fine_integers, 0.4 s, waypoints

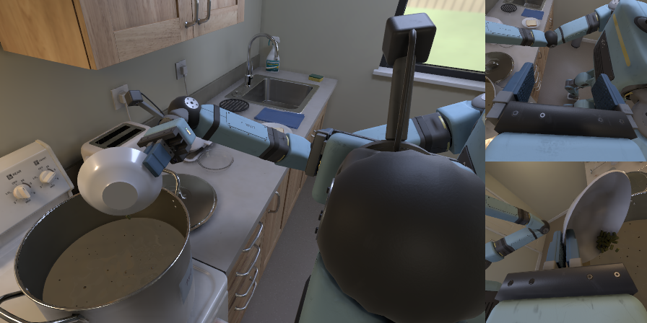R 674 215 409, -20 97 -16, 88 11 -45, 6. L 325 255 558, 2 -94 -35, -100 -1 -3, 94. Camera 354 532 720, 33 -75 -57, -91 -42 3
67356,21508,40941,-14101,-10741,-6480,600,32514,25509,55840,14670,-14800,10528,9400

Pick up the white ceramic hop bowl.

67888,20797,41641,-12498,-8185,-5962,0,32489,25496,55867,14671,-14800,10529,9400
